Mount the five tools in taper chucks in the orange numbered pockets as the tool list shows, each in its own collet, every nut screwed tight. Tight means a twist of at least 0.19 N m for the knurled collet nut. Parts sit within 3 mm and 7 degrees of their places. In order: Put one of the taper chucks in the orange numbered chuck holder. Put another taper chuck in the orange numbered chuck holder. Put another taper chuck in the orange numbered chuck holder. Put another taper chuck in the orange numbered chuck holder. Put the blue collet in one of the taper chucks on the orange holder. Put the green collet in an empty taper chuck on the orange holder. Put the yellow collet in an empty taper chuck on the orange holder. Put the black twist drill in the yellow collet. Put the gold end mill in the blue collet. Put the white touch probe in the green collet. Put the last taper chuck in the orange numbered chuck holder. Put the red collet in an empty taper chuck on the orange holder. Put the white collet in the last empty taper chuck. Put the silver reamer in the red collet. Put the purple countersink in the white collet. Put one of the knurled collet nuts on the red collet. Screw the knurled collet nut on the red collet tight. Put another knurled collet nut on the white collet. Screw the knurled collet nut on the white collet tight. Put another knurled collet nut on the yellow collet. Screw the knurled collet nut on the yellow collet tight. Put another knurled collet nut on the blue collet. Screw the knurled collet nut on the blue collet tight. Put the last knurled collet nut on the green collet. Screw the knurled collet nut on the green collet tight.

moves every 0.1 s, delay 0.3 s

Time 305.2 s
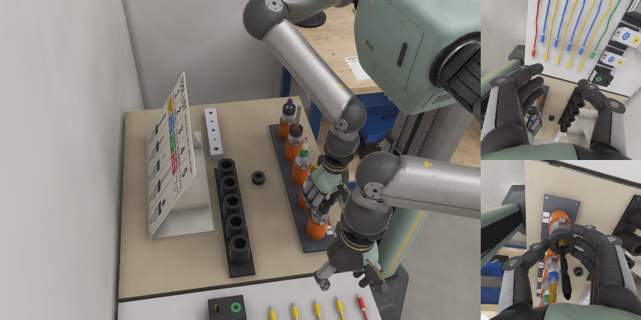C548 R556736424494600497409493459037t500474646i523522647m500529648r477521647e516626471 L552703354500600500406500465056t500538645i523464646m500464647r477464646e620616333

R502500501500526500500t500518493i500493498
R501500500500540500500t500520492i500493498m500481495r500493498
R500499499501550500500m500479495
R500499499501554500500
R499499500501556500500i500495499
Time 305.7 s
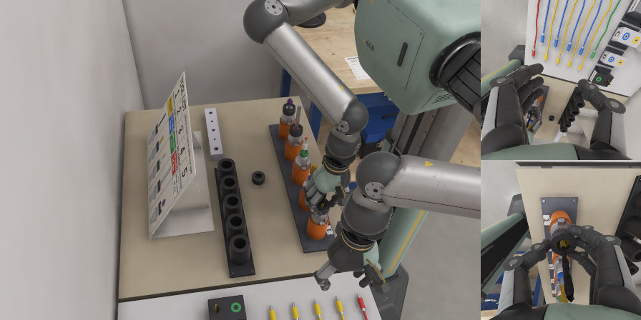C548 R556737424493600498401493487035t500477644i523520645m500529647r477517645e516628470 L552703354500600500406500465056t500538645i523464646m500464647r477464646e620616333

R499499500501555500500e501507499
R499500500501554500500e502501497
R499500501501556501500e501499499
R498499502501555500500e498500502 Le499498500
R498499502500555500500e496499504
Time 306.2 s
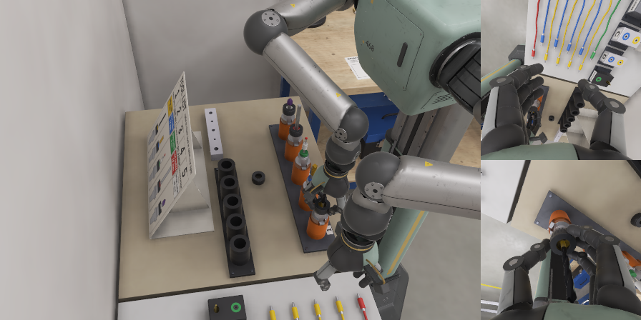C548 R556737423496600505438493578035t500477644i523518645m500529647r477516644e516635470 L552703353500600500406500465056t500538645i523464646m500464647r477464646e620616333

R498500503500555500500e495499505
R498499503501555500500e495500505
R499499503501556500500e493505509
R499500504501555500500e493504508
R499499504501555500500e492506511
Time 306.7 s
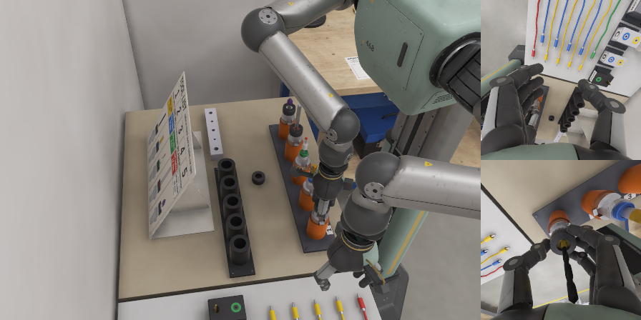C548 R555737423502600507536493593035t500477644i523518645m500529647r477516644e515635472 L552703353500600500406500465056t500538645i523464646m500464647r477464646e620616333

R500499504501554500500e492514512
R501499504500554500500e493508510
R501499504500555500500e493503510
R502499504501555500500e494508510
R502499504501555499500e497504505
